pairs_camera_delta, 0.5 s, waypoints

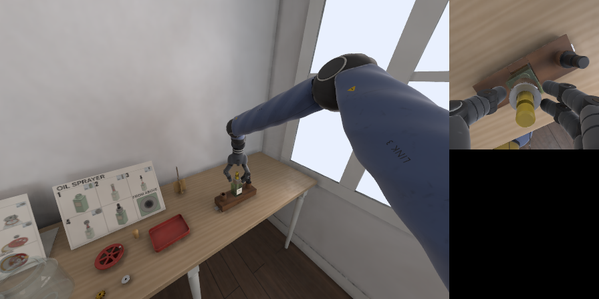R 72 176 902, 0 90 44, 100 -1 2, 52, tips 0 -38 177, 15 37 178, -15 36 178. Base. Camera 715, 0 -90 -44

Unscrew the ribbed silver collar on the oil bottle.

position x=+1 y=-2 z=+1 rotation rx=+0.1 ry=+58.1 rz=+28.5 grip=+1 thumb thumb_x=+0 thumb_y=+0 thumb_z=+0 index index_x=+0 index_y=+0 index_z=+0 middle middle_x=+0 middle_y=+0 middle_z=+0 | base forward=+0 left=+0 turn_left=+0.0
